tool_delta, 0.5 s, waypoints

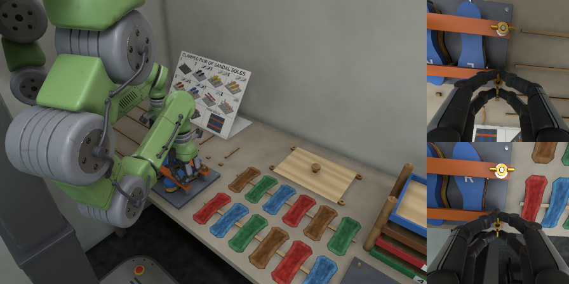R -99 611 656, 0 100 0, 81 0 -59, 0, tips 19 -7 146, 18 7 146, -18 5 146, -18 -9 146. L -196 612 865, -1 100 0, -79 -1 61, 0, tips 19 7 146, 18 -7 146, -18 -7 146, -18 6 146. Base. Camera 709, -1 59 81, 100 1 0

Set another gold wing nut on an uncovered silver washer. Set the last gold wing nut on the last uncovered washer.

R500500507500500499500t500515492i500479488m500478488r500524487 L499500511500500500500t500484492i500523487m500522488r500478488 B500500500
